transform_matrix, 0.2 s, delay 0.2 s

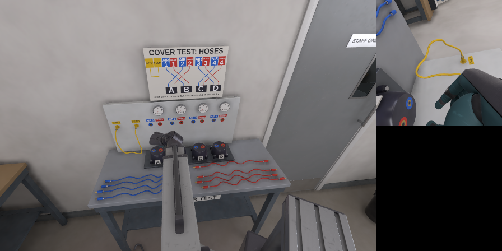R 481 -513 1023, 27 -55 -79, 96 25 15, 8, tips 15 29 122, 15 66 123, 6 36 87, -9 31 78, -19 32 71. Base. Head -64 35. Camera -9 90 1696, 35 -74 -58, -90 -43 0
matrix: -0.115 0.956 0.272 0.481 0.796 0.252 -0.551 -0.513 -0.595 0.153 -0.789 1.023; gripper: 0.008; thumb: 0.015 0.029 0.122; index: 0.015 0.066 0.123; middle: 0.006 0.036 0.087; ring: -0.009 0.031 0.078; little: -0.019 0.032 0.071
base: 0.000 0.000 0.000
head: -1.123 0.615

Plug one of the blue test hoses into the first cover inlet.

matrix: -0.581 0.800 0.149 0.429 0.570 0.530 -0.628 -0.495 -0.581 -0.280 -0.764 1.006; thumb: 0.015 0.028 0.122; middle: 0.006 0.037 0.087; little: -0.018 0.032 0.071
